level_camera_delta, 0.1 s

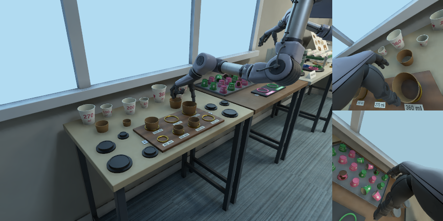R 703 234 1510, 0 100 0, -64 0 77, 96, tips 15 -12 123, 26 105 124, 5 106 125, -16 106 122, -40 102 103. L 89 411 1001, 1 100 0, 88 0 -47, 92, tips 15 7 124, 25 -100 125, 5 -101 125, -11 -40 66, -27 -37 59. Base. Camera 514, 0 44 90, 100 0 0

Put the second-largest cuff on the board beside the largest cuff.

R500500500500500500500 L484503549500506500499t500500500i500501500m500500500r500500499l500500500 B500500500
